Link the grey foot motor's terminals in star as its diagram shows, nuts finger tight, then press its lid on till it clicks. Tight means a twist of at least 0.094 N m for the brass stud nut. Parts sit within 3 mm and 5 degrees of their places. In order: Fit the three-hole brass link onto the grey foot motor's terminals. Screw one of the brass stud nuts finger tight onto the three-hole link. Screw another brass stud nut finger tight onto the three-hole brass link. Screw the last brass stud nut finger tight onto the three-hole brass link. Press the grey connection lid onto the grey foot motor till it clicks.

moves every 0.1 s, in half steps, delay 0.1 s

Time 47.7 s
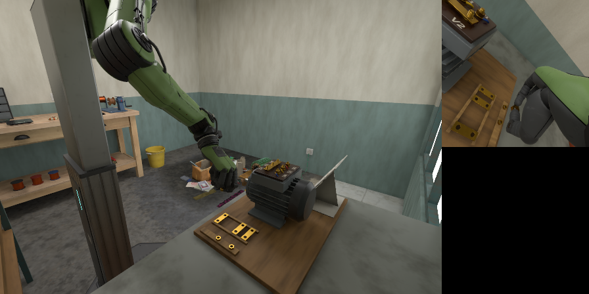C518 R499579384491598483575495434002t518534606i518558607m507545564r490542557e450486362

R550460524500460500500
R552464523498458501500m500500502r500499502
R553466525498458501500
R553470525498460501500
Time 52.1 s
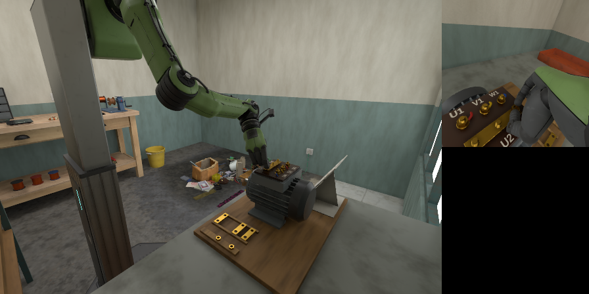C518 R533571400534592480472490404002t518534606i518558608m507545563r490543556e468509393

R498500501499514498500
hold
hold
R500502500t501503499i501496498m500500499
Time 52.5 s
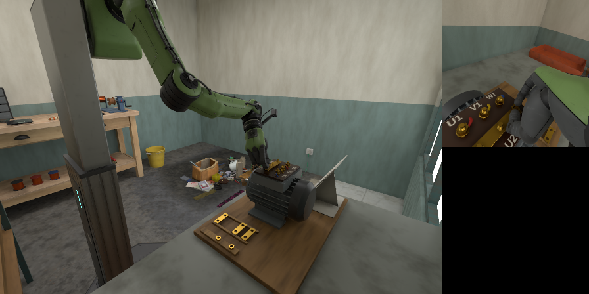C518 R533571400533592478466490406002t518534606i518558608m507545563r490543556e469510395

R503504501502498499500t500501499i500499499m500500499
R503504501502482504500t500499500i500501500m500500501
R502502499502460508500t500497500i500502500m500500501
R502500495500432518500t500495502i500502500
R502498495495408525500t500496500i500503500
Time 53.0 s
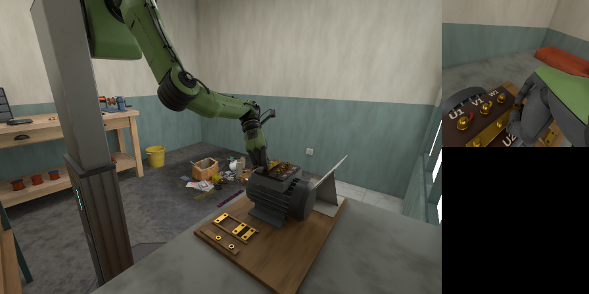C518 R534571401533593485485490402006t518532606i518560608m507545564r490543556e466507388

R500496496489394532500t500498500
R499496498483388533500i500503500m500499503r500499503
R502498499476388532500m500499506r500499505
R503500501473390531500t500504500i500495500m500499510r500497509
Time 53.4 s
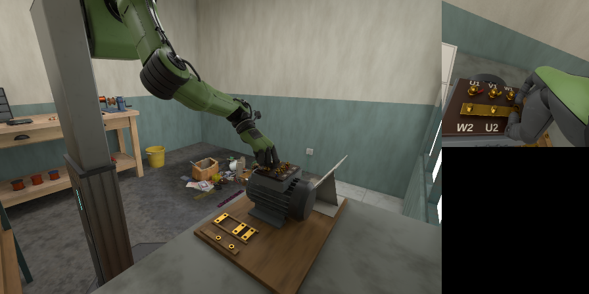C518 R533571400517598495558486420010t518529607i518564608m507544566r490543558e464494373

R503500501472394528500t500505500i500495500
R503500501472400523500i500495500
R501502502476414519500t500501500i500499500
R501502502480430514500t500500498i501497498m500500499
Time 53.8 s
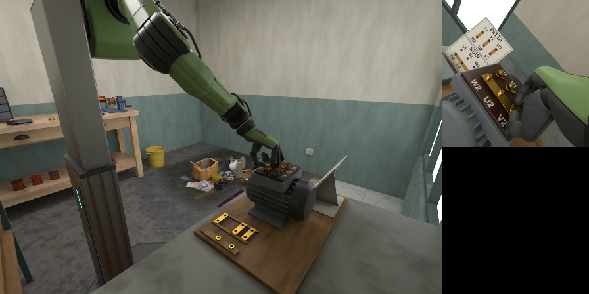C518 R534571399506598483598491482004t518533607i518560608m507544574r490540566e468481365

R501502502487448509500t500502497i501495497m500500497r500501498
R500500500489466505500t500503498r500500497
R498500501495484503500t500501500i500498499m500500497r500500497
R498498501500498500500t500502500i500497499m500500497r500500497
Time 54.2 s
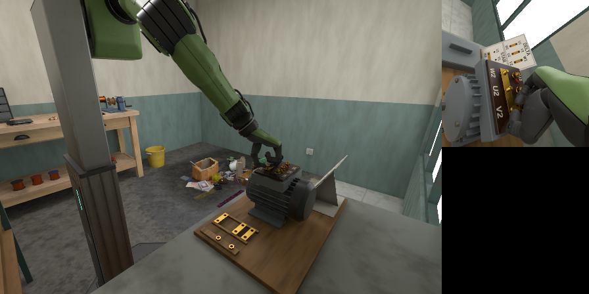C518 R534571399507597476599497515002t518534605i519558607m507544572r490540564e470476364

R498498501505512497500m500500497r500500497
R500500500507524496500t500503499i501495498m500500497r500500497
R500500500510538493500m500500497r500501497
R497500499515552490500t500504498i501494497m500500497r500501497
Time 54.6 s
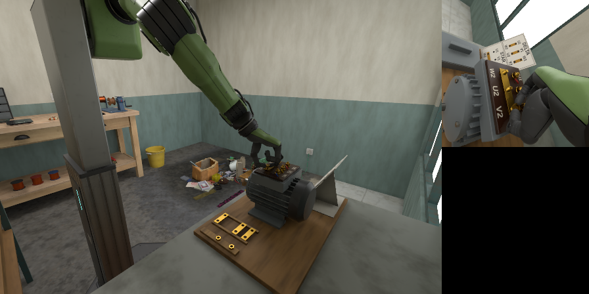C518 R534571399506597478600496509002t518534606i518558607m507544568r490540560e470477364

R497498499520566487500m500500497
R498498501521576485500r500501498
R498498501522582482500m500501498
R496498502523586479500r500501499
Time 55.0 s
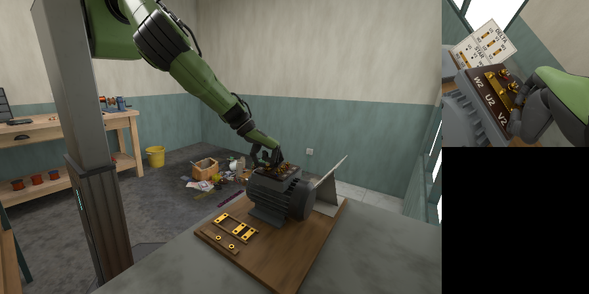C518 R534571400507599487593489465001t518535605i518558607m507544564r490542557e466485367

R496498502522586477500r500501499
R498498501520586477500
R498498501516586474500
R498498501513584473500
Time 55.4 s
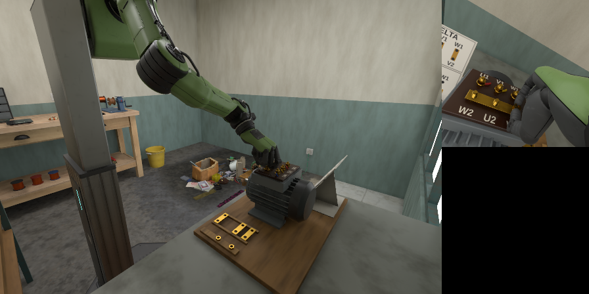C518 R534572400519598496547487413001t517535605i518558607m507545563r490543555e463500378

R499498503510582475500
R499498503506578477500
R499498503502566481500
R499498503499552485500t501502499i501495498
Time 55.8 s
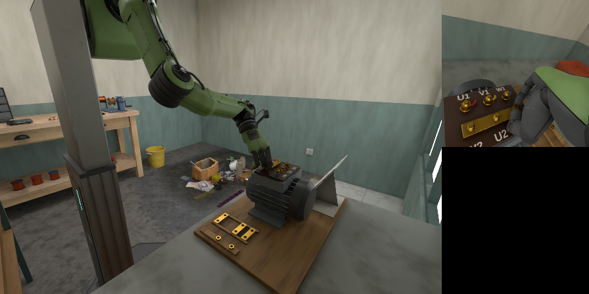C518 R534572400532594488491490401002t517535605i518558607m507545563r490543555e466508390

R499498503497538490500t500501500i500498500
R501498502497522495500t500499500i500501500
R500498500501494502500t500498500i500502500
R501498497502464508500t500496501i500503499
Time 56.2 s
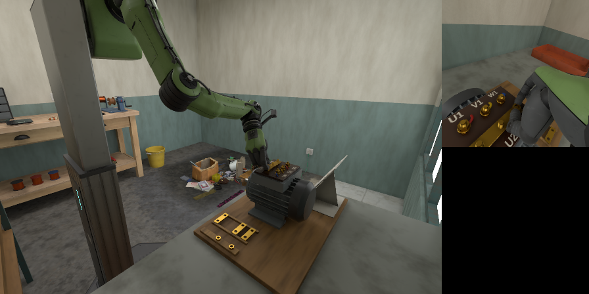C518 R534572401533592479468490406003t518534605i518560608m507545563r490543555e468509394

R499496494500432518500t500497500i500502499
R501496493496408527500i500502499
R500498496489392532500t500499500m500499504r500498504
R502498499483388533500m500499507r500499505
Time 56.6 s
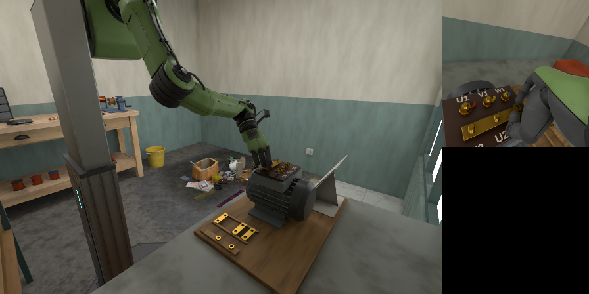C518 R534571400527596493520488403008t518531605i518563607m507545563r490543556e464501380

R502498499476388532500t500499501i500501501m500499507r500499505
R503498501472390530500t500504501i500497501m499500507r500499507
R503500501472394528500i500496501
R501502502472400523500t500504500i500495500
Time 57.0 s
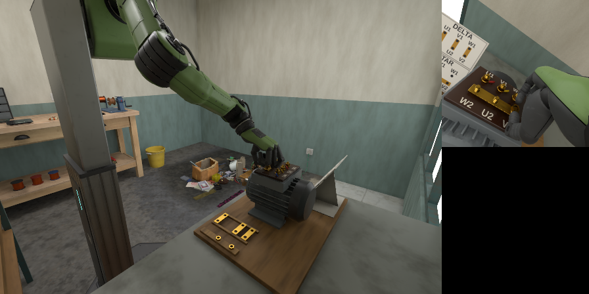C518 R534571400511599492580486441007t518531606i518563608m506543572r490541562e464490370

R501502502476414519500t500499500i501494500
R502502499480430514500i500499499
R502502499485448510500t500501498i501497497r500500499
R500500500489466505500t500504497i501495496m500500497r500500497
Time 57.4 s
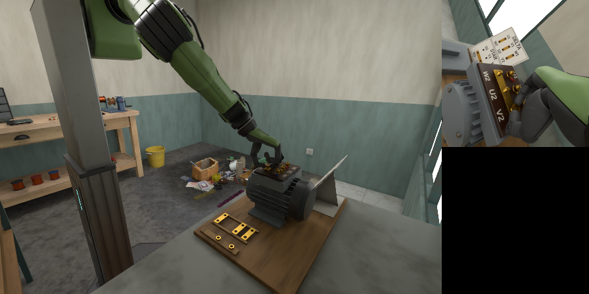C518 R534571400506598479600494501004t518532607i518559609m506543574r490541566e469478365

R498500501496484502500t500502499i500497499
R498498501500498500500m500500497r500500497
R498498501504512498500m500500497r500500497
R498500501507524496500t500502500i501496499m500500497
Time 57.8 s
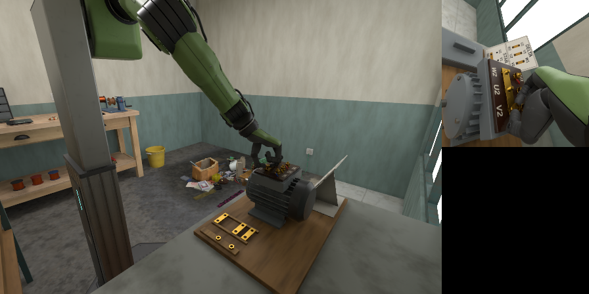C518 R534571399507597476599497516003t518534606i518559608m506544570r490541562e470476364

R498500501512538494500t500502499i501495498m500500497r500501498
R498500501515552490500t501503499m500500497r500501498
R498500501518566486500t501503498i501495497m500500497r500501497
R498498501521576485500t501504498i501494497m500500497
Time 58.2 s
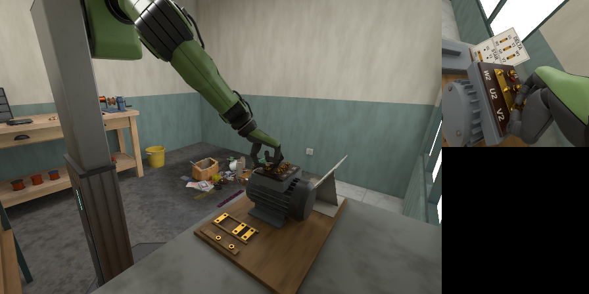C518 R534572399506598483599492486002t518534606i519558608m506544566r490542559e467483366

R498498501524582481500m500501498r500501498
R496498502523584479500m500501498
R496498502522586477500r500501499
R496498502520586477500
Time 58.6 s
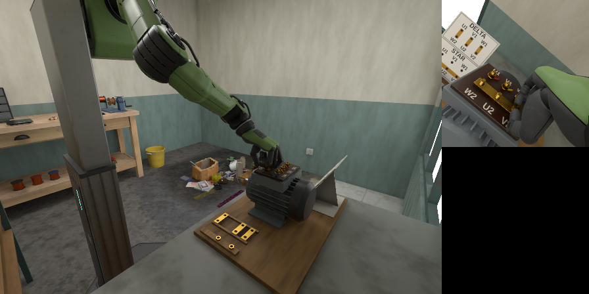C518 R533572400512599494573487433002t518535605i519558608m506545563r490543556e463494373

R499498503519586475500
R499498503514586475500
R499498503510582475500
R499498503506578477500
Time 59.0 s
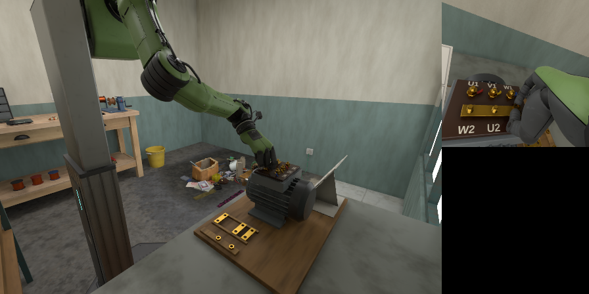C518 R534572400525597495528488405002t518534605i519558608m506545563r490543556e463502380

R499498503503566480500
R499498503499554485500
R501496502497538490500
R501496502497526495500t500503499i501496498
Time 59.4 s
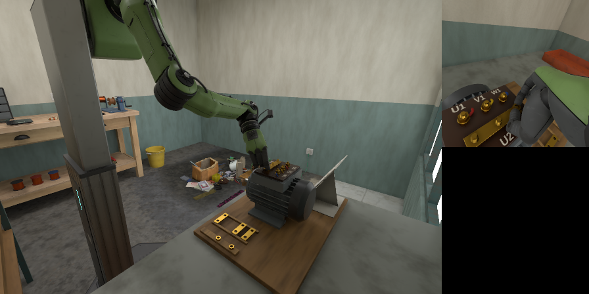C518 R534572400534593483476491403002t518534605i519558608m506545563r490543556e467509393

R501498502498516496500t500501499i500498499
R501498502499508498500t500499500i500501500
Rt501498500i500502500
Rt501496501i500503499
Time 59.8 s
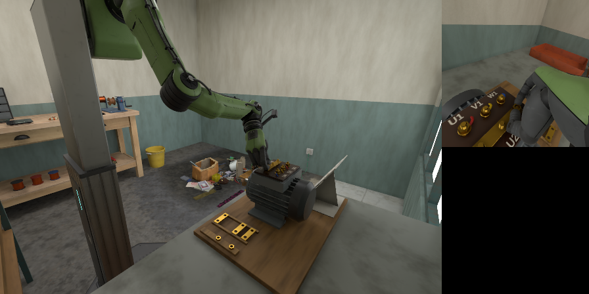C518 R534571400534592478466490406004t518534606i518560608m506545563r490543556e469510396

Rt500496500
Rt500498500i500502500
R500500500500498500500i499502501m500499505r500498504
R497500499500482504500i499502500m500500506r500499505
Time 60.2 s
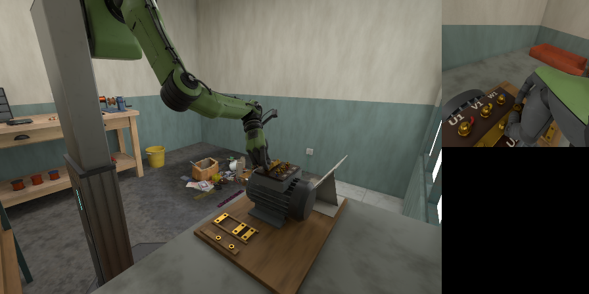C518 R534571400534592478466490406009t518530606i518562607m506545563r490543556e469510396

R498500496503460510500t499500500m500500506r500499505
R500498496500430518500m500500506r500499505
R500498496496408527500m500499505r500499505
R499498498489394532500
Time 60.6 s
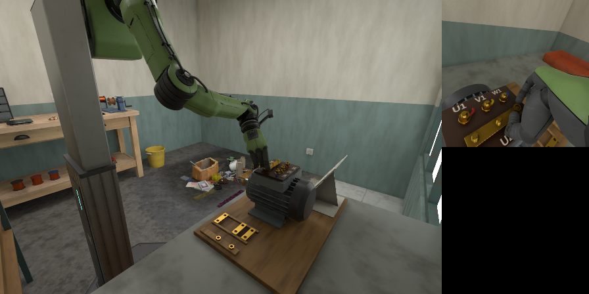C518 R534571400530595490502489401009t517530606i518565607m506544572r490541563e464504384

R502498499483390533500
R502498499476388532500
R503498501473388531500t500504500i500496500m500501501
R503500501472392528500
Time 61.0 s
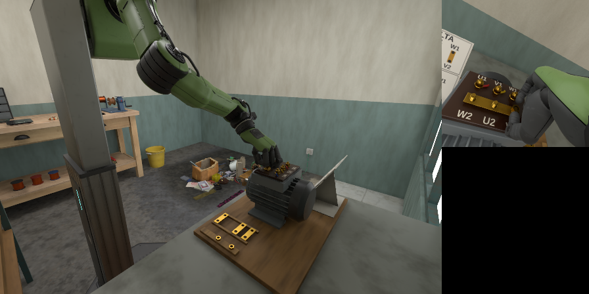C518 R533571400513599493573486434009t517530606i518565608m506543573r490541566e464490370

R501500502472400523500i500495500
R501502502476416519500t500500501i500495500
R501504502480432514500t500497500i501495500
R500502500487450509500t500499499i500499499
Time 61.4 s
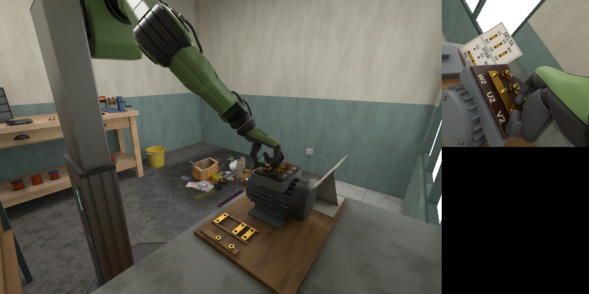C518 R534571400506598480600493495004t517533607i518560608m506544574r490541566e469479365

R500500500490464507500t501503498i501497497m500500498r500500498
Rt501506498i501495497m500500497r500500497
R500500500500500500500t501504499i501496498m500500497r500500497
R500500500504512498500t500501500i500497499m500500497r500500497
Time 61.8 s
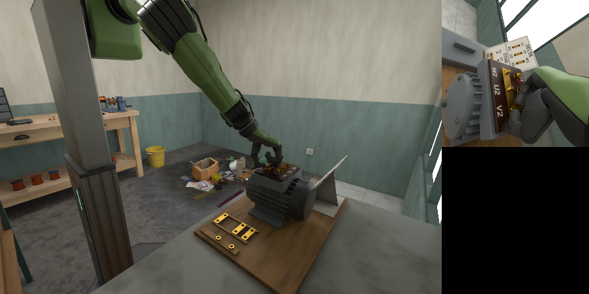C518 R534571399507597476598497517002t518534605i519559607m506544572r490541563e470476364

R500500500507522496500t500501500m500500497r500500497
R498500501511538495500m500500497r500500497
R498500501515552490500t500502499m500500497r500501497
R498498501518566486500t500503499i501496499m500500497
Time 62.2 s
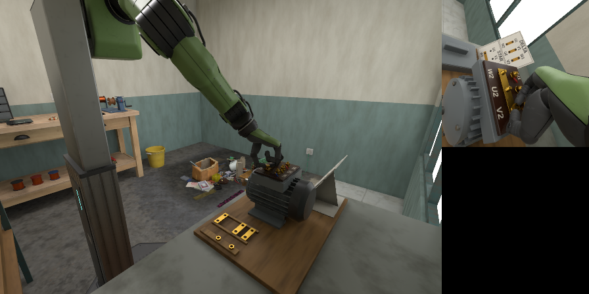C518 R534572400506598480600494497003t518534606i518559607m506544568r490541560e468480365

R497498499521576485500i501495498m500500497r500501498
R497500499524582481500t500503499r500501498
R498500501523584479500t501504498i501494497m500501498
R498498501522584477500m500501498
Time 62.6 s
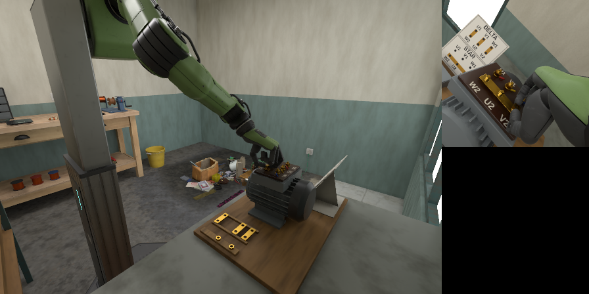C518 R533572400509599491587488452002t518534605i519559608m506544565r490542557e465488369

R498498501520584477500t501504498i501494497
R498498501517584476500r500501499
R499498503514584475500
R499498503510582475500t500504499i501494497
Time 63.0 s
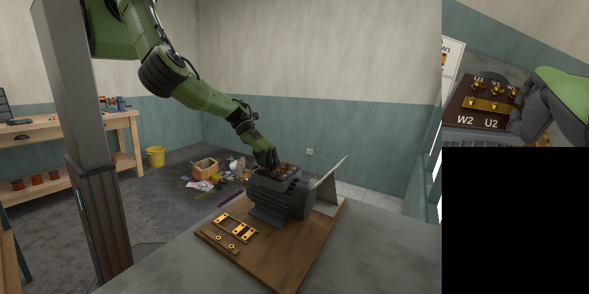C518 R533572400521598496542487410002t518535605i519558608m506545563r490543556e463500378

R499498503506578477500
R499496503502566481500
R499496503500552487500
R501496502498536492500
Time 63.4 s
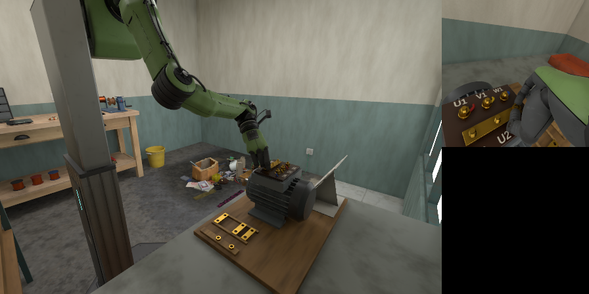C518 R534572400533594487487490401002t518535606i518558608m506545563r490544556e466508390

R501498502497524495500t500503499i501495498
R500498500498514496500t500501499i500498499
R500498500499504498500t500499500i500501500
R500498500502484504500t500498501i500502500
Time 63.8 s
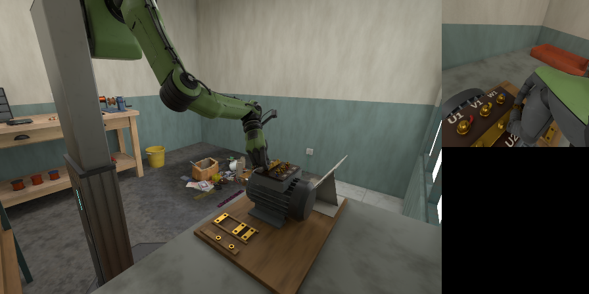C518 R534572400533592479467490406002t518535606i518559608m506545563r490544556e468510395

R501498497502460508500t500496500i500503499
R500496496500430518500i500503499
R501496493496408527500
R500496496488394533500m500499505r500498504
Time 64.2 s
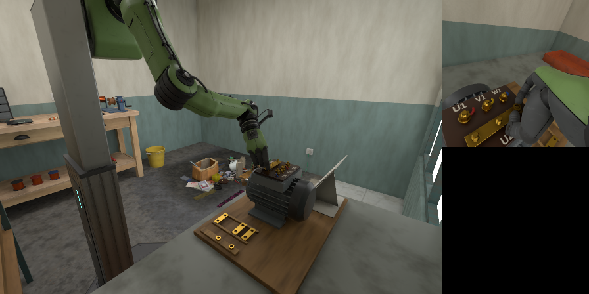C518 R534571401530595490502489401008t518531606i518563607m506545563r490544556e464504384

R501498497481390534500m500500506r500499505
R503498501476388532500m500500506r500499505
R503500501473388531500t500504501i500496501m500499507r500498507
R503500501472392528500
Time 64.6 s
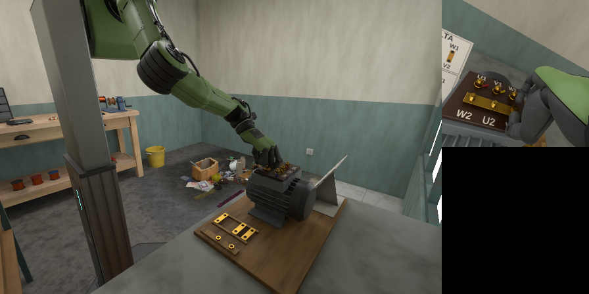C518 R533571400515599494566486426009t518530606i518564607m506544569r490542560e464494373

R501502502473400523500i500495500
R501502502476414519500t500499500i501494500
R502502499480430514500i500498499
R500502500487450509500t500501498i501497497m500501499r500500499
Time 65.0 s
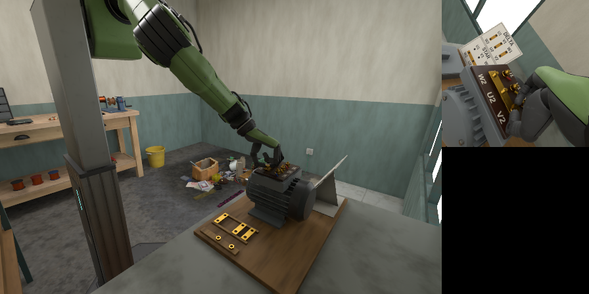C518 R534571400506598480600493496004t518533607i518560609m506543574r490540566e469478365

R500502500490466507500t500505497i501495496m500500497r500500497
R498500501495484503500t500506497i501494497m500500497
R500498500500498500500t500504499m500500497r500500497
R498498501504512498500t500503500i500495499m500500497r500500497
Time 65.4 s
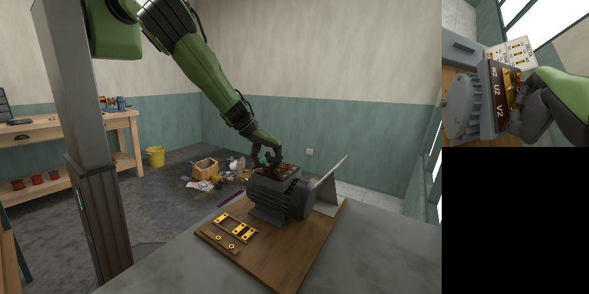C518 R534571399507597475599497517002t517534605i518559607m506543571r490540563e470476364

R500500500507524496500t501503499i501495498m500500497
R498500501510538493500t501504498m500500497r500500497
R497500499515552490500i501494497m500500497
R498500501520566487500m500500497r500501497
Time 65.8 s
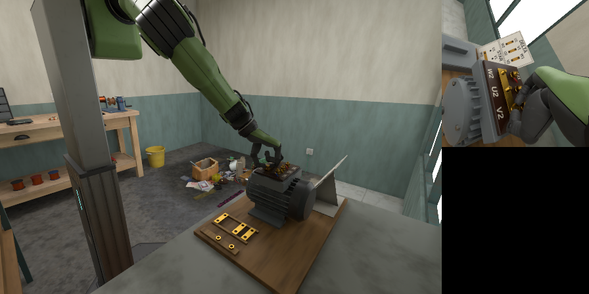C518 R534572399506598480600494497002t518534605i519559608m506544567r490540559e468480365

R498500501523576484500m500500497
R496498502524582481500m500501498
R496498502523586479500m500501498r500501499
R498498501522586477500m500501499
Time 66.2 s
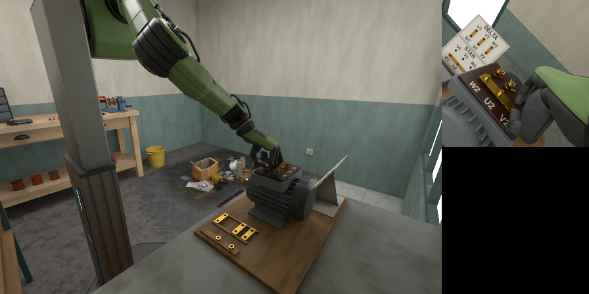C518 R533572400509599491587488452002t518535605i518559608m506544564r490541557e465488369

R498498501520586477500r500501499
R498498501517586476500
R499498503514584475500
R499498503510582475500
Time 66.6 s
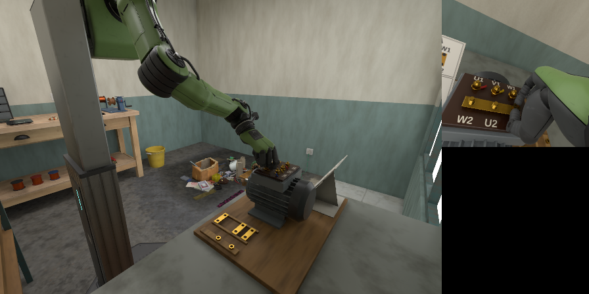C518 R533572400523597496534488407002t518535605i518558608m506545563r490542556e463502381

R499498503506576477500
R499498503502566481500
R501498502500552487500
R501496502498538492500
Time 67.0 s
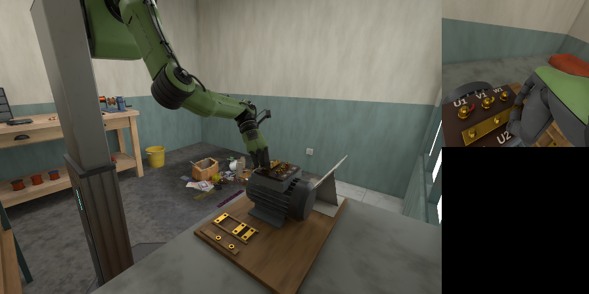C518 R534572400533593485483490402002t518534605i518558608m506545563r490542556e467508392

R501496502497526495500t500503499i501495498r500501500
R501498502498514496500t500501499i500498499r500501500
R501498502499506498500t500499500i500501500r500499500
Rt501498500i500502500r500499500
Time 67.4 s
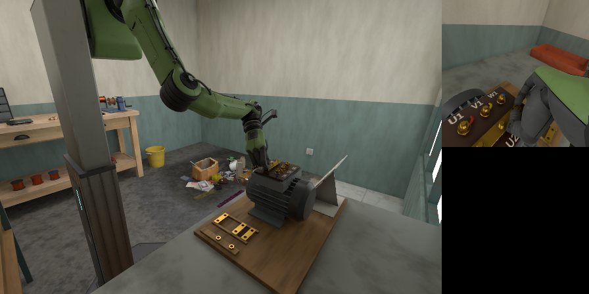C518 R534572400533592479467490406002t517534606i518559608m506545563r490543556e468510395

R500498500500502500500t501496501i500503499
Rt500496500
R498500501500500500500t500498500i500502500
R497500499500496500500i500502500m500499505r500499504
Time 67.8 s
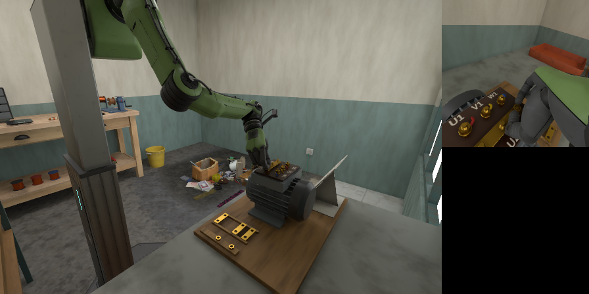C518 R534571400533592478466490407009t518530606i518562607m506545563r490542556e469510396

R497500499502480504500m500498507r500498506
R499500498503460510500m500499507r500499507
R500498496500432518500m500500506r500500506
R502498495496408527500r500500504
